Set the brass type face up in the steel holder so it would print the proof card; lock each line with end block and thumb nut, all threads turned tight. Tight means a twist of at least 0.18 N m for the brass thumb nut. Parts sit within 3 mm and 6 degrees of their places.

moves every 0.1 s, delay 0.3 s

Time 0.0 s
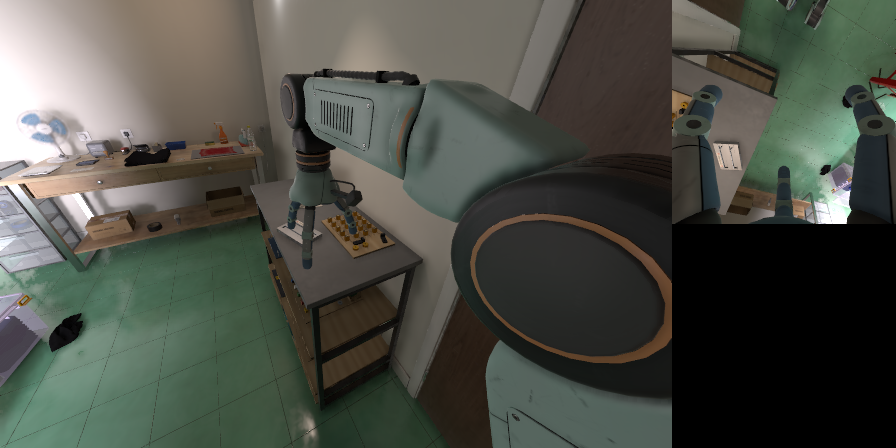C532 R489567349500600501407501464142t500418647i571541647m429541647e533519275

hold
R500498500
R500493500e500493500
R500486500e500485499
R500479500e500480499
R500475500e499480501
R500474500e499480501
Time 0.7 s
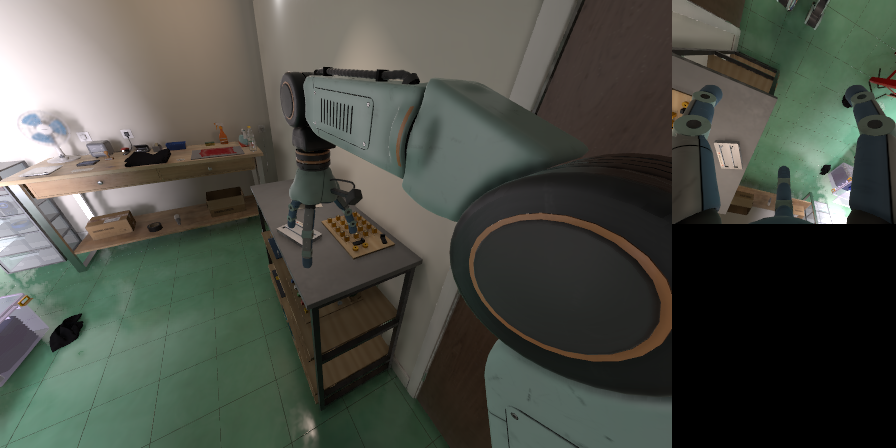C532 R489566349500600501407501464142t500418647i571541647m429541647e533520275

R499477501e499480501
R499477501e500479500
R500478500e500478499
R500478500e501477499
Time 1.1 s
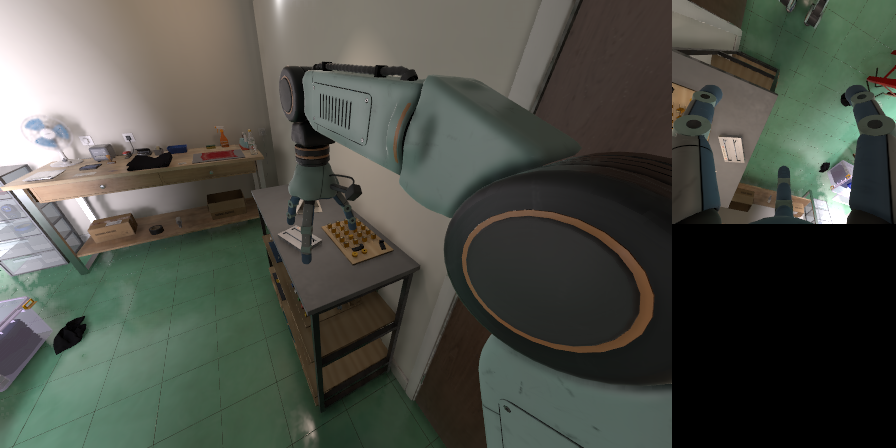C532 R488565350500600501407501464142t500418647i571541647m429541647e532519276

R500478500e501476499
R500478501e501476499
R500477500e501474499
R500478500500500500500e501473498
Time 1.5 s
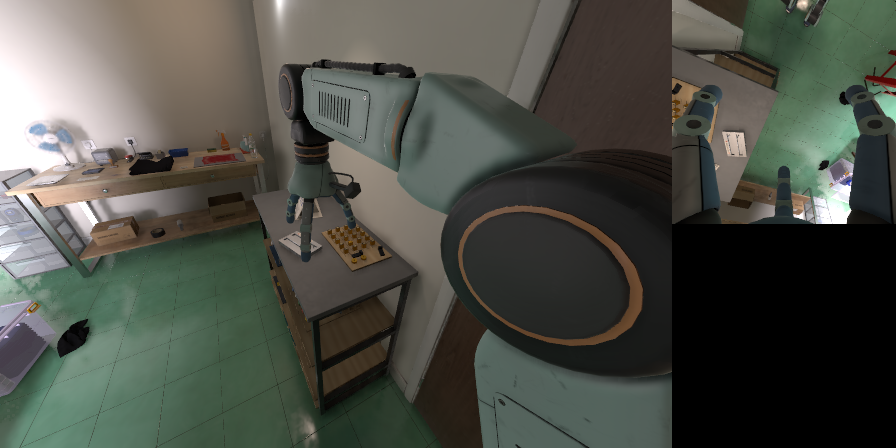C532 R488564351500600501407500464142t500418647i571541647m429541647e532518276

R500482500e501473498
R500489500e501474498
Re501483498
hold
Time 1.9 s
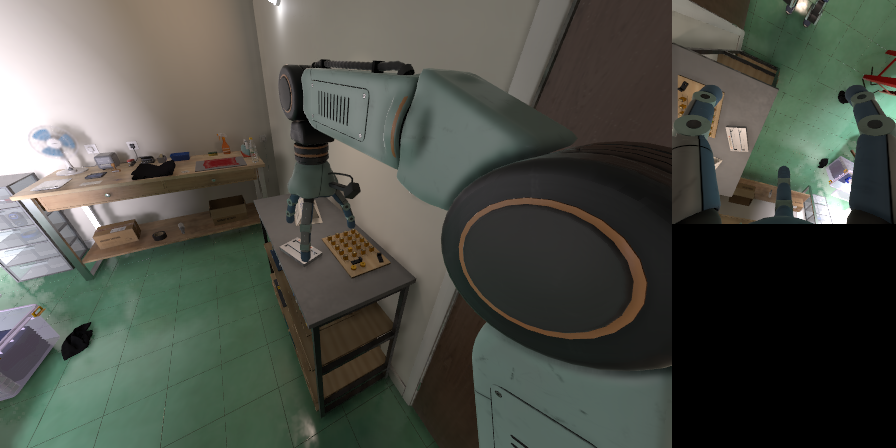C532 R488566351500600501407500464142t500418647i571541647m429541647e532519277

R501502499
hold
hold
hold
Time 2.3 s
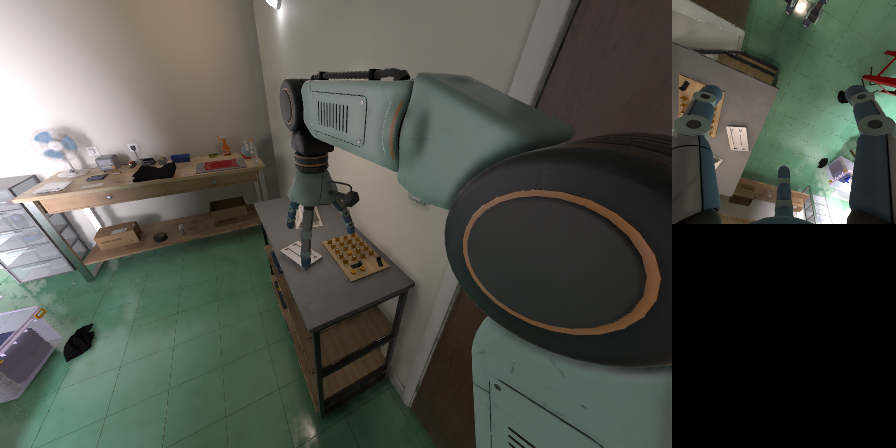C532 R488568351500600501407500464142t500418647i571541647m429541647e532517277

hold
B501502498
B501504496
B502505495
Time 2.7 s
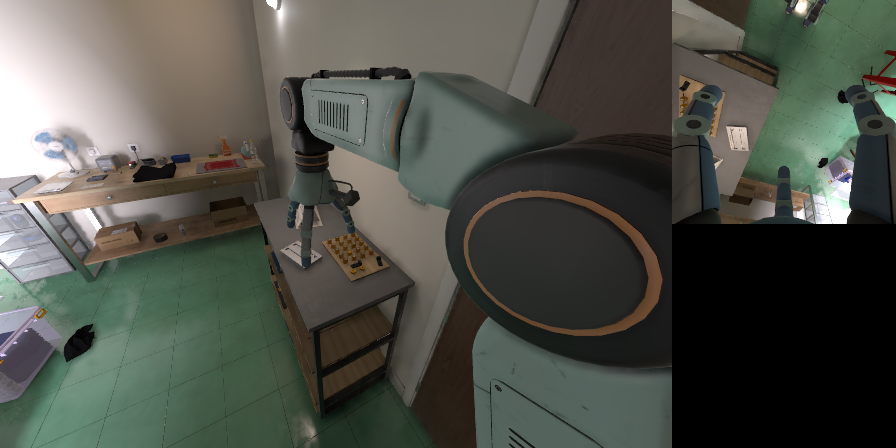C532 R488568351500600501407500464142t500418647i571541647m429541647e532517276

B503507494
B504509492
B504510490
B505512488
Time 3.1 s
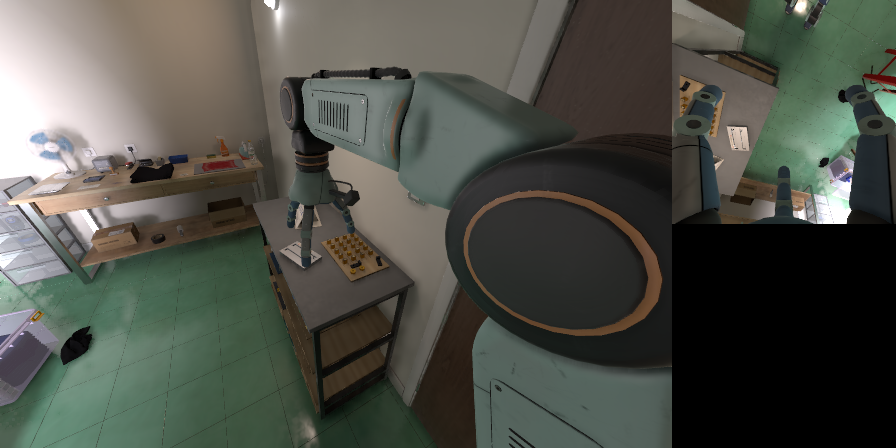C532 R488568351500600501407500464142t500418647i571541647m429541647e532517276

B505514487
B506515486
B507516484
B507518483
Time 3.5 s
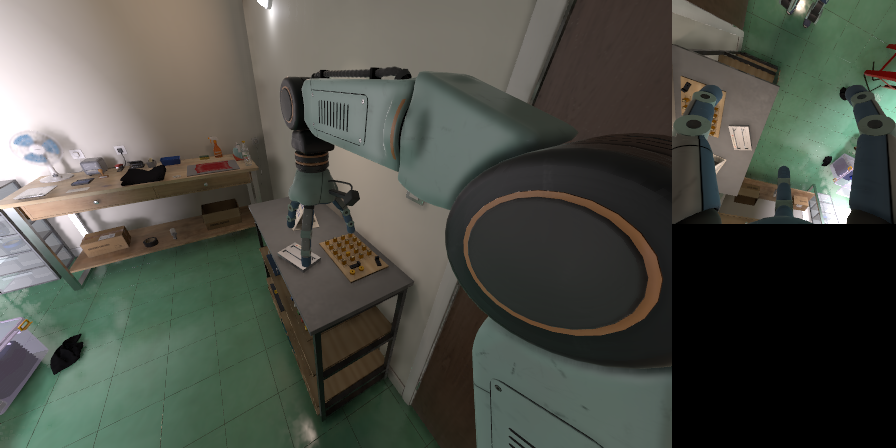C532 R488568351500600501407500464142t500418647i571541647m429541647e532517276

B508520481
B509521480
B509522478
B510523477
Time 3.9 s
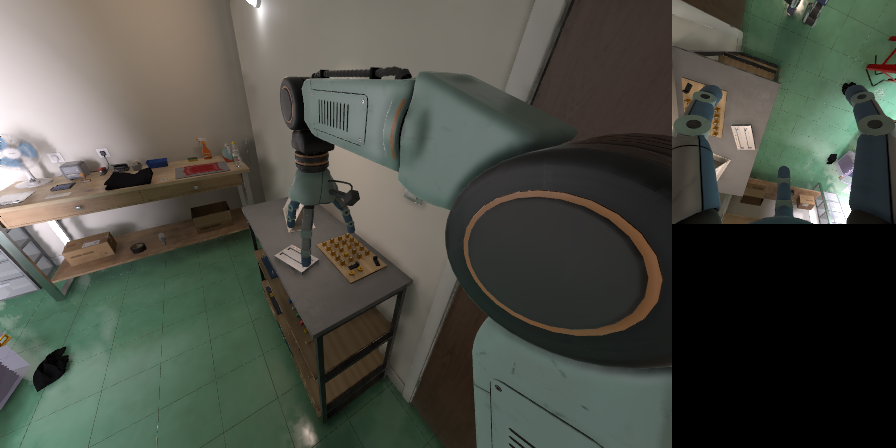C532 R488568351500600501407500464142t500418647i571541647m429541647e532517276

B511525476
B511526475
B511528473
B512529472
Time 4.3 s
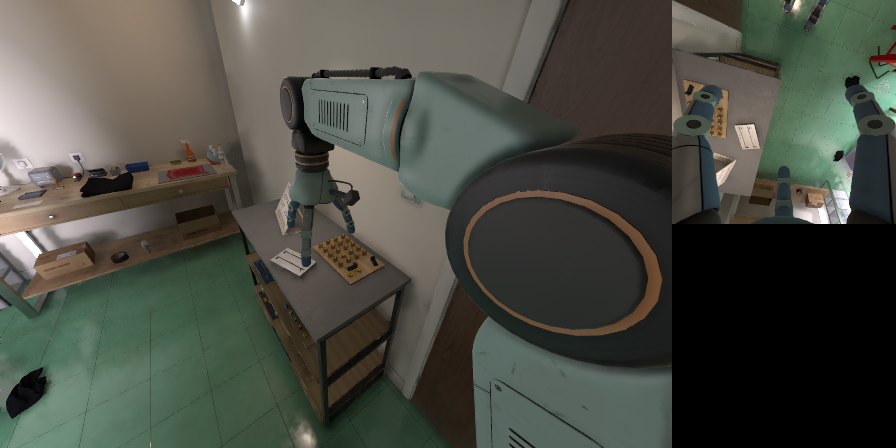C532 R488568351500600501407500464142t500418647i571541647m429541647e533517276

B513530471
B513531470
B514533468
B514534467
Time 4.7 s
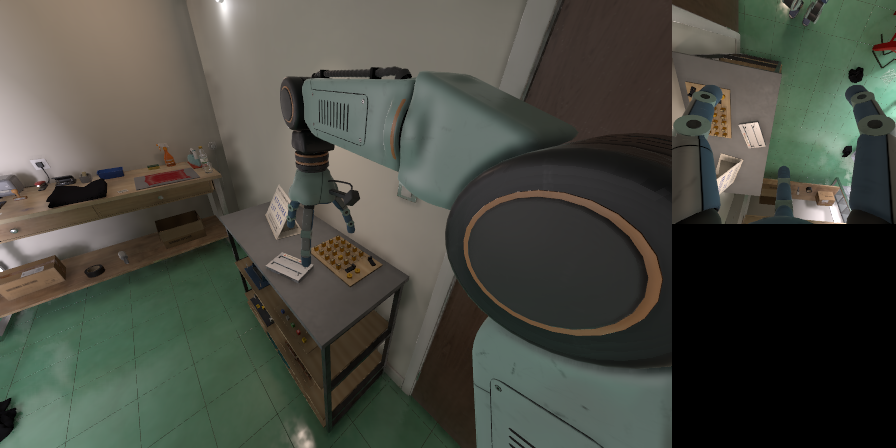C532 R488568351500600501407500464142t500418647i571541647m429541647e532517276

B514534467
B515534467
B515535466
B515536465
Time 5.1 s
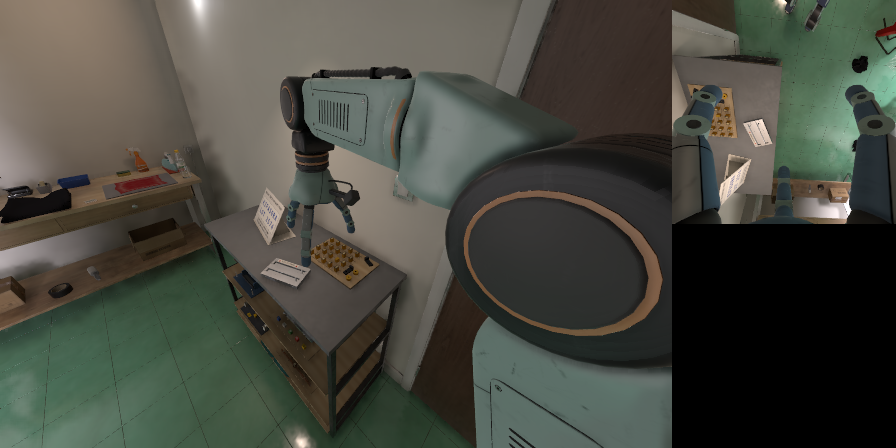C532 R488568351500600501407500464142t500418647i571541647m429541647e532517276

B516537464
B517538463
B516538463
B517539462
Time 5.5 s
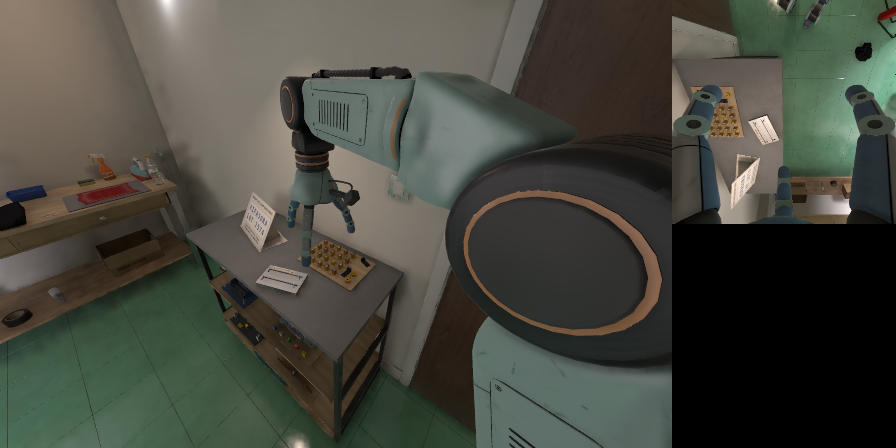C532 R488568351500600501407500464142t500418647i571541647m429541647e532517277

B517539462
B517540461
B517541460
B518540461
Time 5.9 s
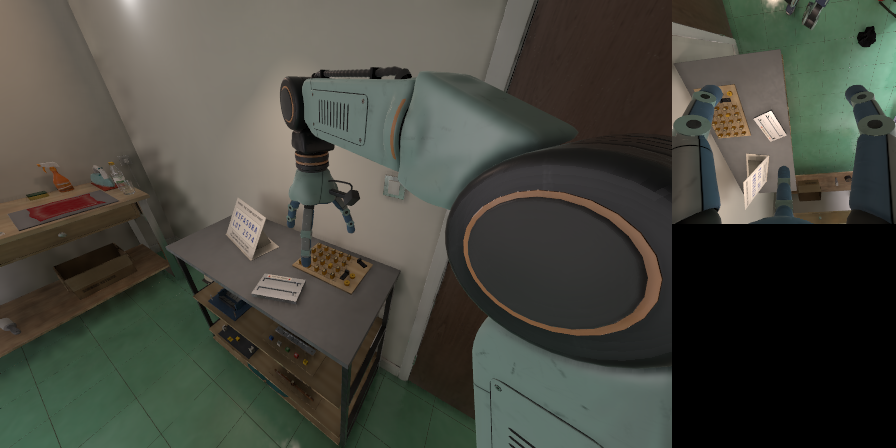C532 R488568351500600501407500464142t500418647i571541647m429541647e534517276

B518540461
B518541460
B517541460
B517541461
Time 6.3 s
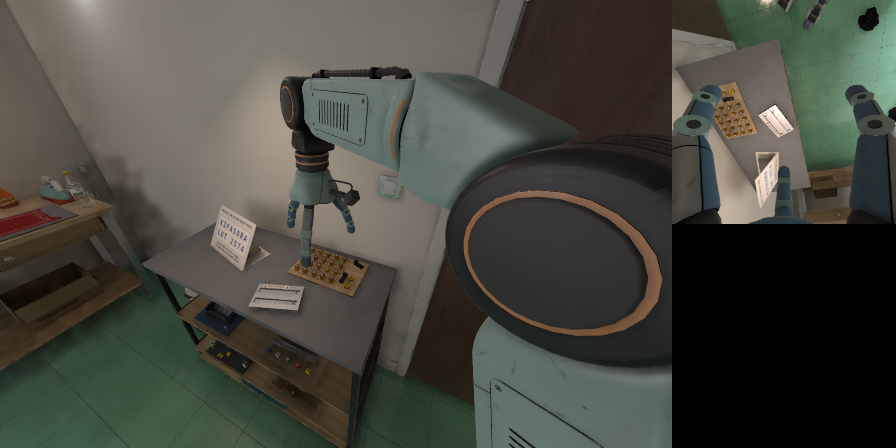C532 R488568351500600501407500464142t500418647i571541647m429541647e532517276

B517540461
B518540460
B518540460
B518541461
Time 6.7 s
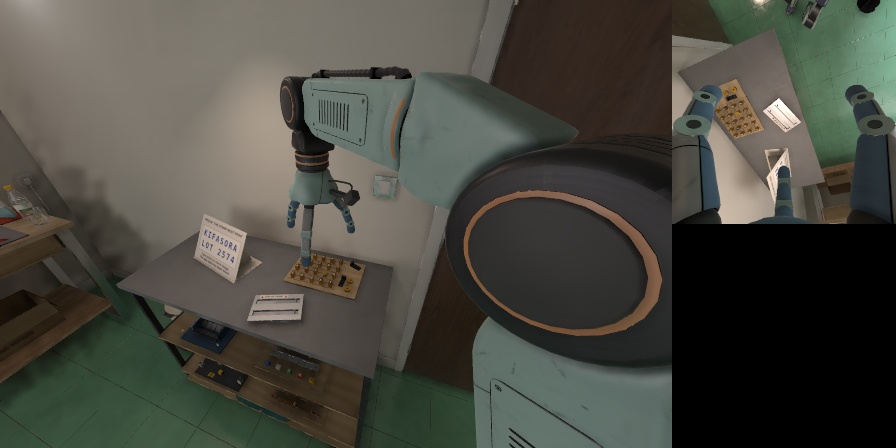C532 R488568351500600501407500464142t500418647i571541647m429541647e532517277

B517541461
B517539462
B516538463
B516538463
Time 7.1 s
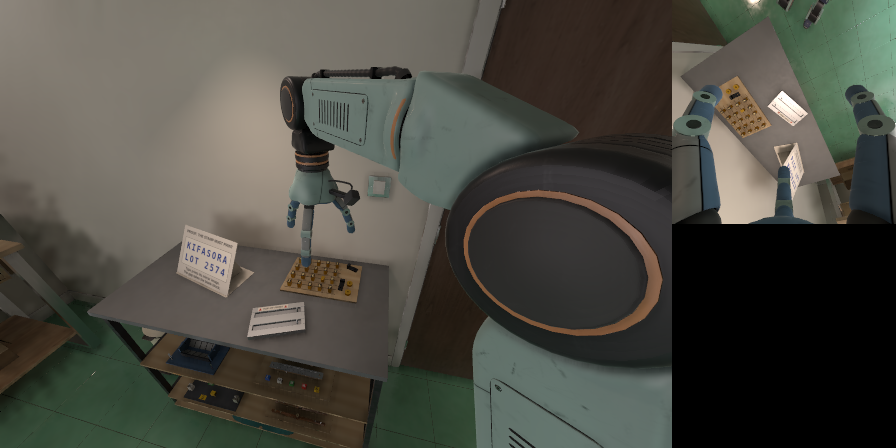C532 R488568351500600501407500464142t500418647i571541647m429541647e532517276

B516538463
B516538463
B516536465
B515535466
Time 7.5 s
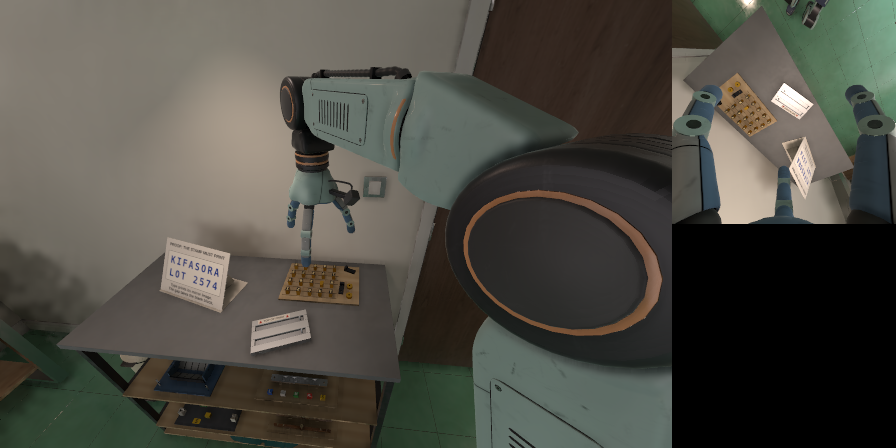C532 R488568351500600501407500464142t500418647i571541647m429541647e532517276

B515534467
B514534467
B514533468
R499500500 B513532469
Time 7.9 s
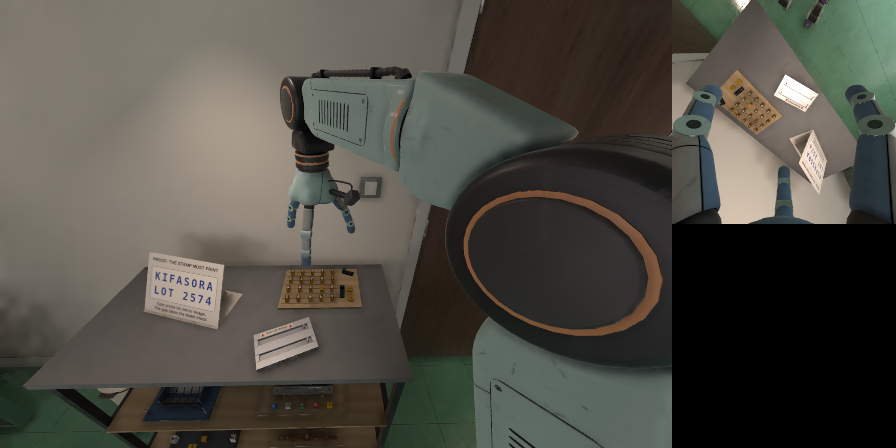C532 R488568351500600501407500464142t500418647i571541647m429541647e532517276

B513531470
B513530471
B512528473
B511527474
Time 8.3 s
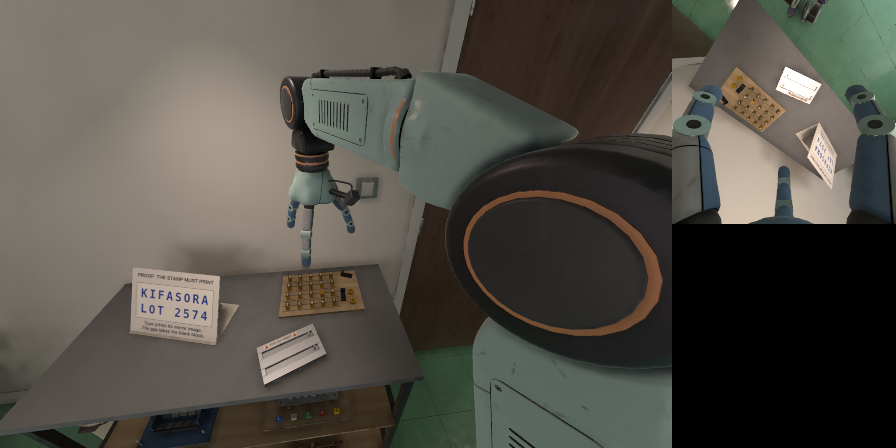C532 R488568351500600501407500464142t500418647i571541647m429541647e532517276

B511526475
B510525476
B510524477
B509522479
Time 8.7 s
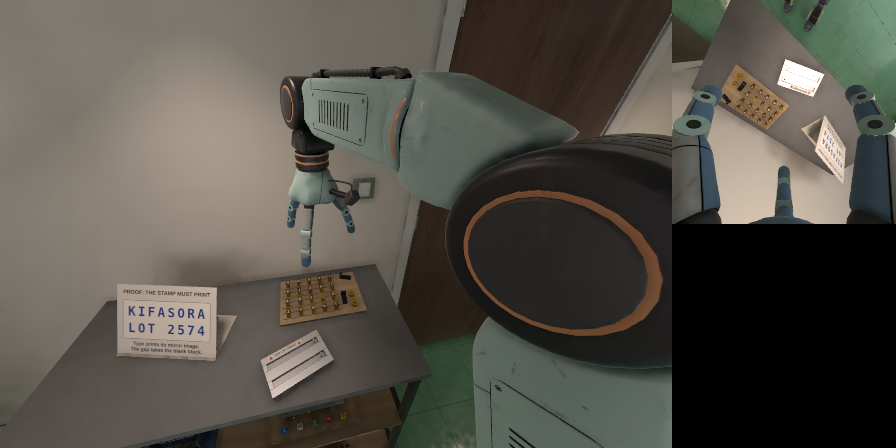C532 R488568351500600501407500464142t500418647i571541647m429541647e533517276

B509520480
B508519482
B507518483
B506516484
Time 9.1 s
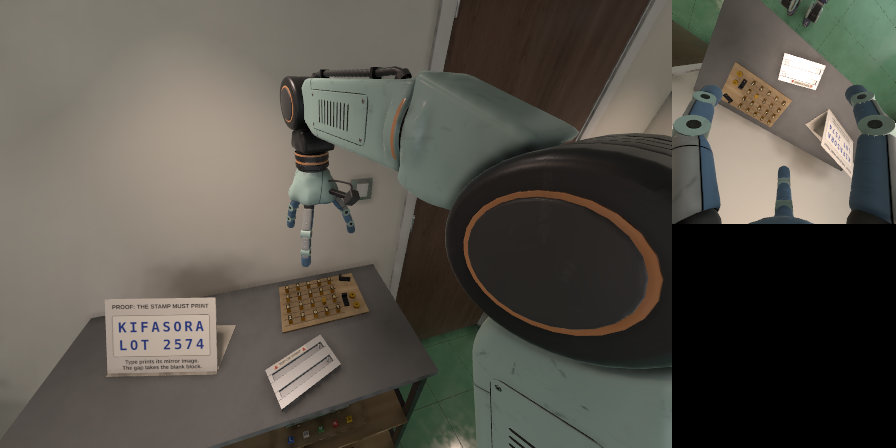C532 R488568351500600501407500464142t500418647i571541647m429541647e532517276

B506514486
B505513488
B505512489
B504510490
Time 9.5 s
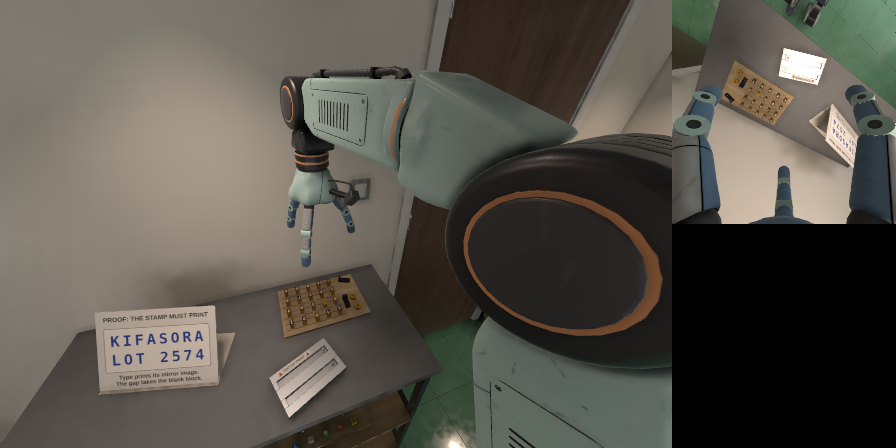C532 R488568351500600501407500464142t500418647i571541647m429541647e532517276

B503508492
B503506494
B502505495
hold
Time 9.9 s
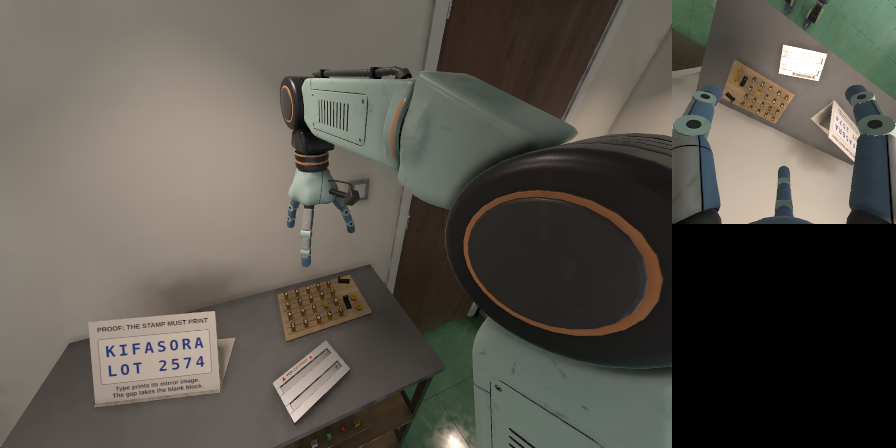C532 R488568351500600501407500464142t500418647i571541647m429541647e532517276

B500502499
hold
hold
hold
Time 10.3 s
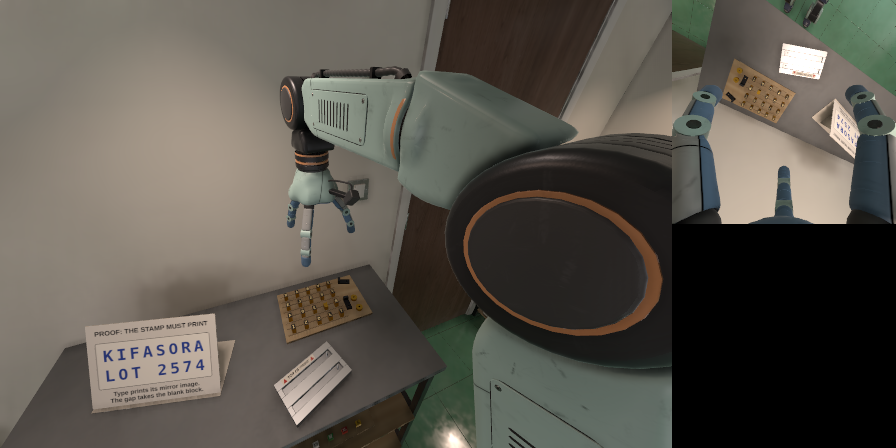C532 R488568351500600501407500464142t500418647i571541647m429541647e532517276

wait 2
R500501501t500508500i493496500m507496500
R499504502t500512500i490494500m510494500
R497512505t500511500i490495500m510495500
R495520509t500508499i491495499m509495499
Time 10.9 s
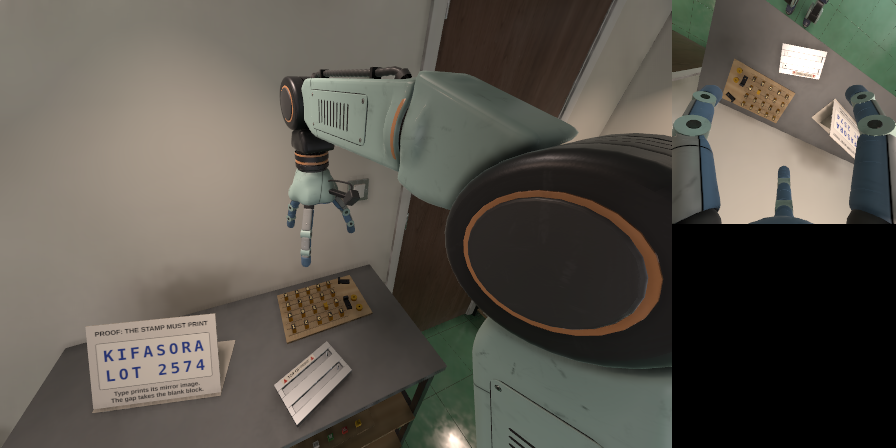C532 R488568352500600501407500464137t500423647i566538647m434538647e532517276

R493529514500500499500t500506500i491495500m509495500
R491535518t500505500i491494500m509494500
R489541520t500506500i490494500m510494500
R490542520t500507500i490494500m510494500
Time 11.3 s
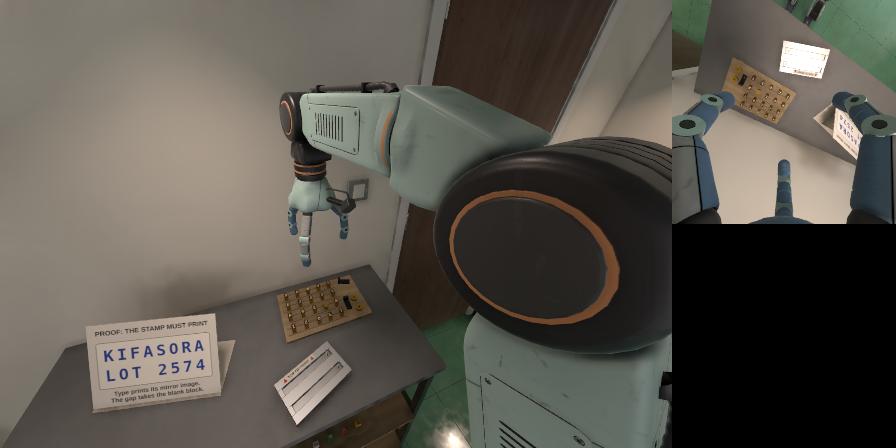C532 R486578356501600501407501464111t500435647i554531647m446531647e530518280

R490543520501500499500t500508500i490494500m510494500
R490542520t500508500i490494500m510494500
R489543520t500508500i490494500m510494500
R489542520t500508500i489494500m511494500
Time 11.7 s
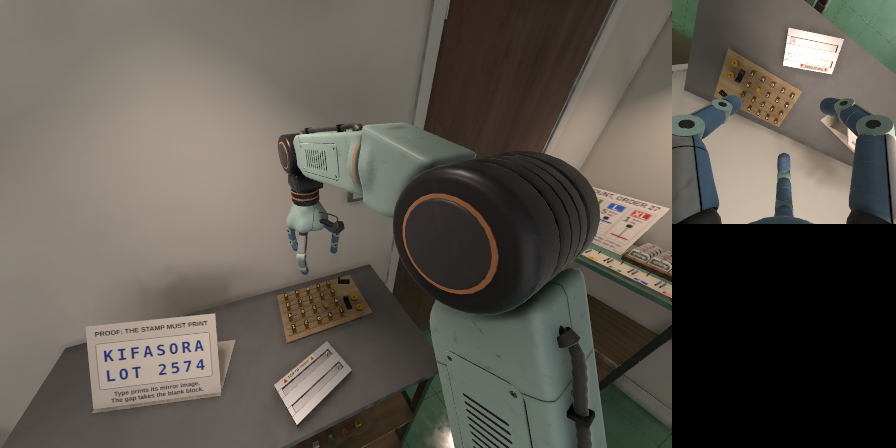C532 R482594364502600501407502464090t500442647i544525647m456525647e525523288

R489543521501500499500t500508500i489494500m511494500
R490543521t500512500i489494500m511494500
R490542520t500512500i489494500m511494500
R489543521t500512500i495497500m505497500
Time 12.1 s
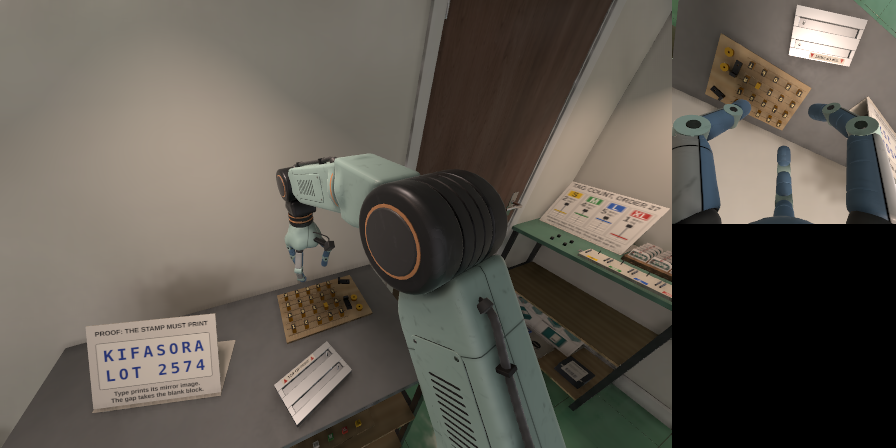C532 R477613373503600501407503464064t500452647i531518647m469518647e519530299

R489543521501500499500t500512500i495497500m505497500
R490543521t500513500
R489542520t500503499i494496498m506497498
R490542520501500500500t500512495i482490491m518490491
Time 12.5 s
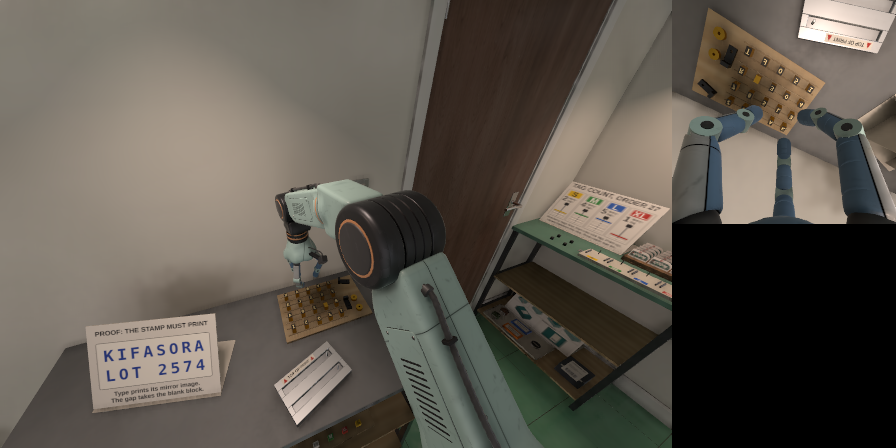C532 R473631381504600501407504464039t500468647i522513647m478513647e512541309

R490542520t500505499i495497498m505497498
R489542520501500499500t500512496i489494494m511494494
R489537520t500498502i509505504m491505504
R490532520m491505504
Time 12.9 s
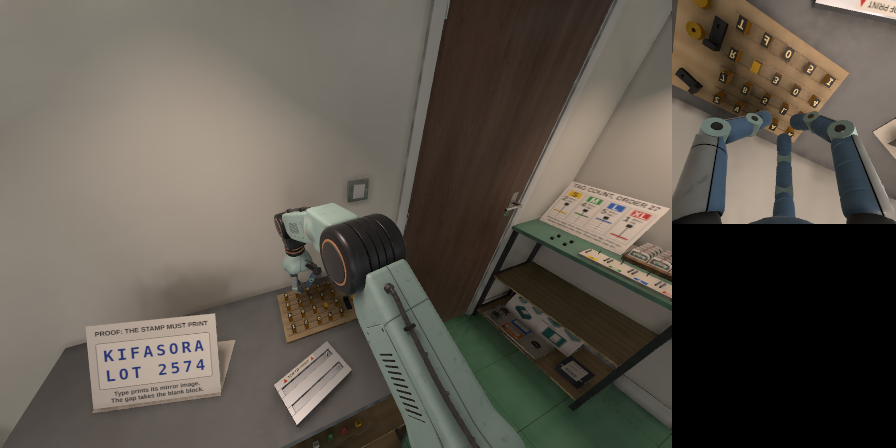C532 R468650390505600502407505464013t500480644i510506642m490506642e506556319

R491523519t500495503
R492513516501500500500
R494506512i502501501
R496502507
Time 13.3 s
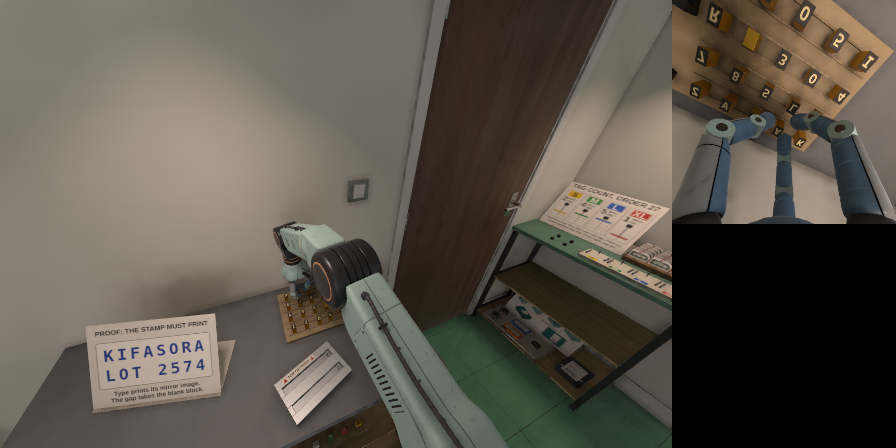C532 R464664399506600502407506464025t500478646i517510646m483510646e502574326

R498500504
R499500501
hold
hold
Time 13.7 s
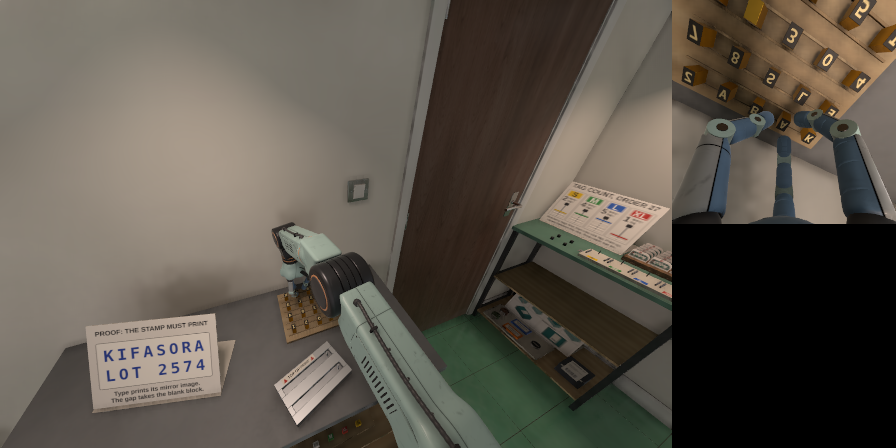C532 R462665402506600503407507464027t500478647i519511646m481511646e501581328

hold
R499503504500499500500
R498507508
R498512507
R499513504
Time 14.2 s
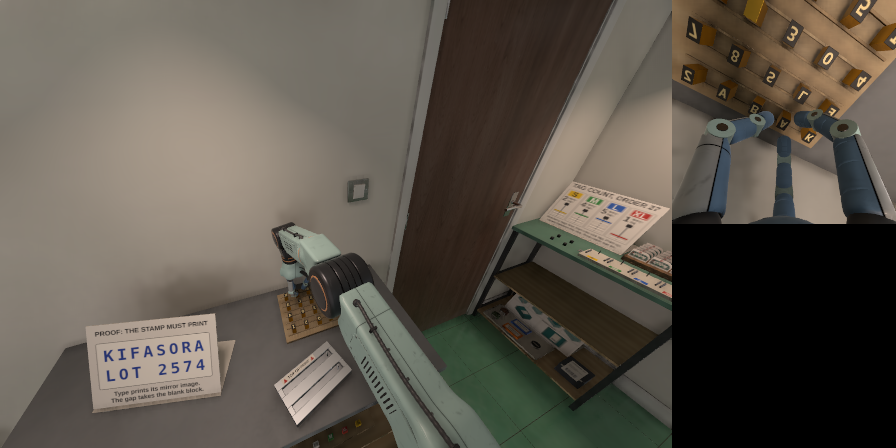C532 R462665403506600503407507463028t500478647i519511647m481511646e500582328

R500511501
R500509500
hold
hold
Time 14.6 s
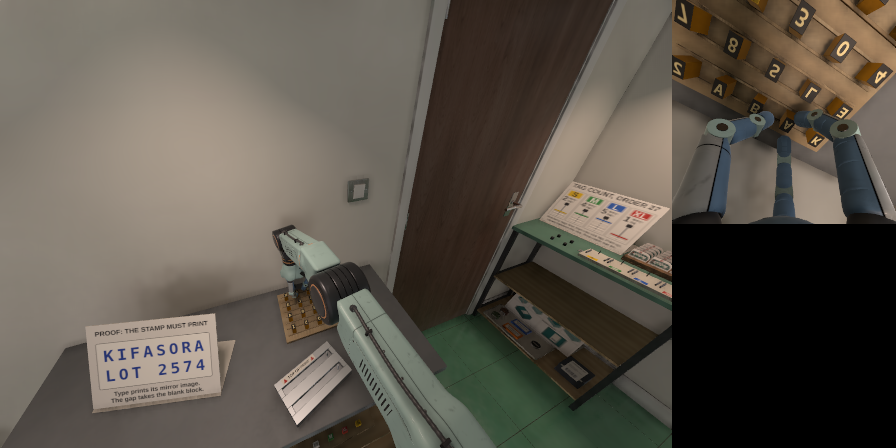C532 R462671405506600503407507463028t500478647i519511647m481511646e500589330

R500500500
hold
Rt500505500i496498500m503498500
hold
Rt500505500i496497500m504498500
Rt500505500i500500499m499500500
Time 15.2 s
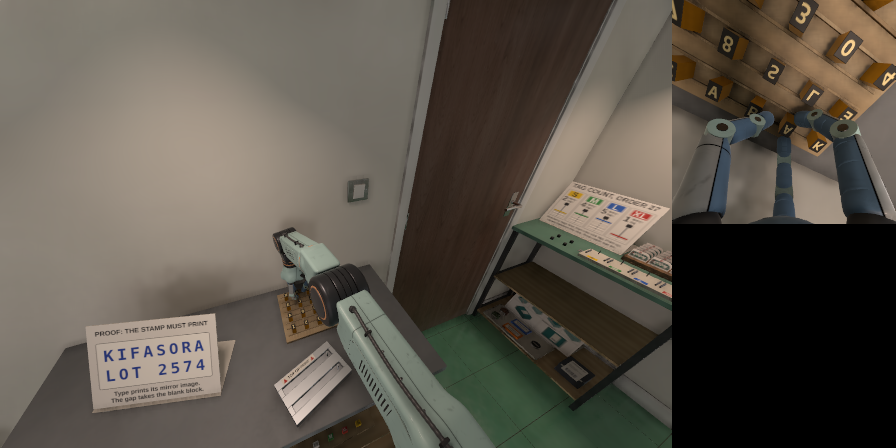C532 R461672405506600503407507463026t500479647i518511647m482511646e500590330

Rt500505500i500501500m499501500
Rt500505500
Rt500505500
Rt500505500
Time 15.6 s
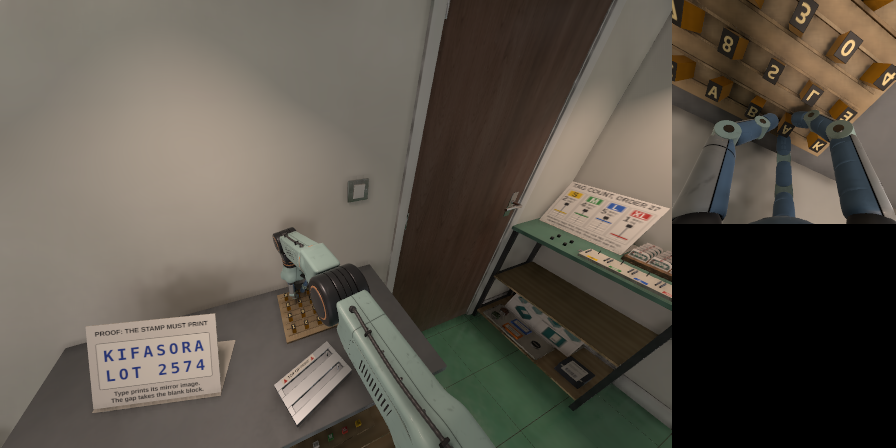C532 R461672405506600503407507463020t500485647i517509647m482509647e500590330

Rt500505500
Rt500502499i497498499m503498499
Rt500504497i491495496m508495497
Rt500507495i487492493m513493494
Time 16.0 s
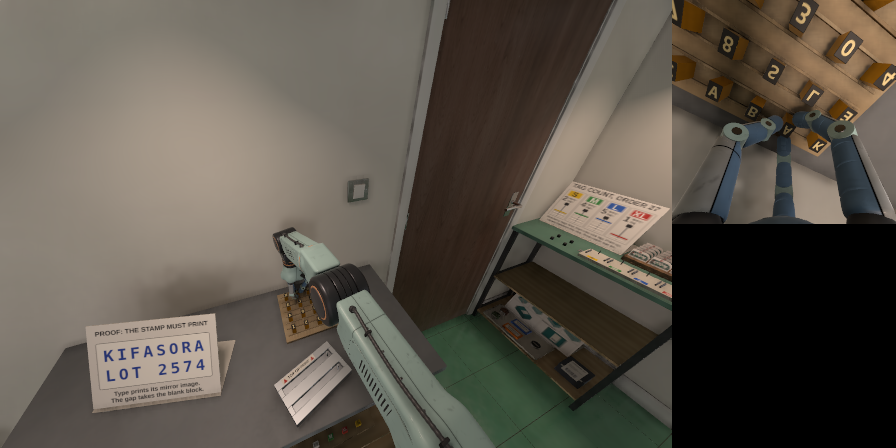C532 R461672405506600503407507463017t500491647i517510647m482510647e500590330

R500499500t500509495i487492493m513493493
R500494500
R500488499t500507496i487494494
R501483497500499500500
